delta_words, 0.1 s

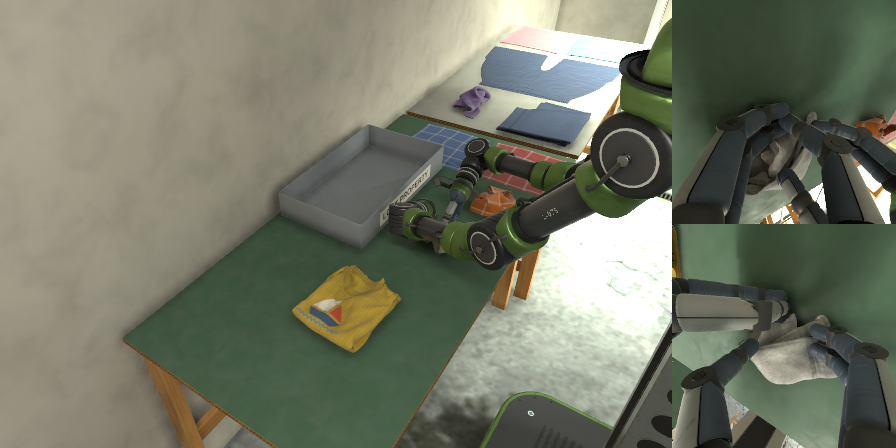R 277 968 1182, -37 87 -33, 36 46 81, 55, tips 0 -37 145, 12 36 147, -12 36 146. L 234 989 1182, 28 88 38, 52 -47 71, 0, tips 0 3 144, 12 -3 145, -12 -1 146. Base. Camera 1004, -3 62 78, 100 4 0

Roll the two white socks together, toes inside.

R right 3 down 3 away 14 tipaway 0 open 6t500500500i500500500m500512502 L down 1 tipaway 0t500490495i500507497m500509495 B500500500
